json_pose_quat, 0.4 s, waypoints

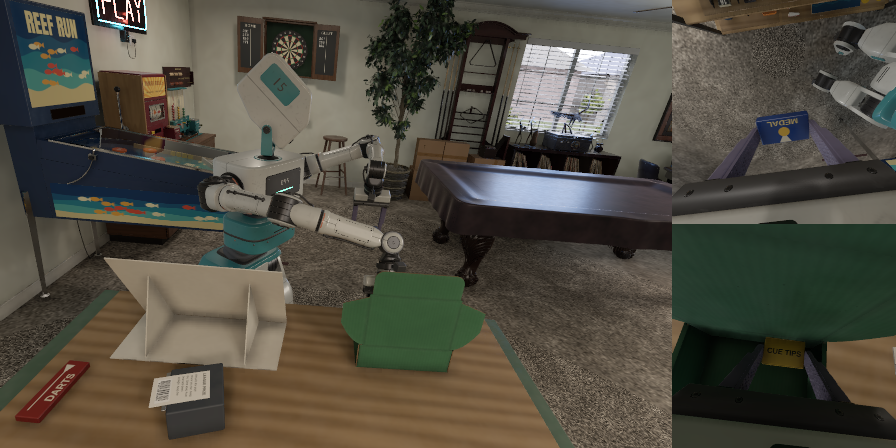R 687 -263 898, 23 -41 -88, -87 -49 0, 74. L 408 188 996, -14 24 -96, -87 -49 0, 89. Base. Camera 917 -1049 1548, -43 82 -38, 87 49 9
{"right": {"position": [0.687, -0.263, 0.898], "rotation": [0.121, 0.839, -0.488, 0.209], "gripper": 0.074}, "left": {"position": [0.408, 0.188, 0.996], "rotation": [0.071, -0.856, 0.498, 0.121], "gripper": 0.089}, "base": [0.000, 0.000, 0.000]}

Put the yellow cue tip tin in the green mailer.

{"right": {"position": [0.687, -0.264, 0.856], "rotation": [0.123, 0.837, -0.491, 0.207], "gripper": 0.064}, "left": {"position": [0.408, 0.187, 0.997], "rotation": [0.071, -0.854, 0.502, 0.119], "gripper": 0.080}}
